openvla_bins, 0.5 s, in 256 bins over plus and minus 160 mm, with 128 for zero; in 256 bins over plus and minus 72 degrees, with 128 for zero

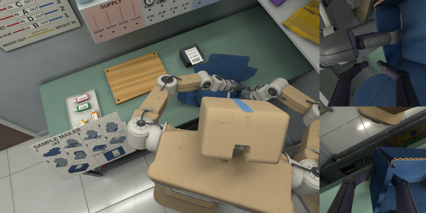R 476 -29 1227, -14 15 98, -99 -12 -12, 6, tips 0 -4 145, 0 19 146. L 478 -100 1164, 85 7 52, -52 -5 85, 19, tips 0 18 146, 0 -18 147. Base. Camera 1173, -4 -37 -93

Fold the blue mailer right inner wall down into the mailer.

128 128 128 128 128 128 0 128 128 128 128 128 128 127 132 136 128 129 129 18 128 123 128 128 132 128 128 128 128
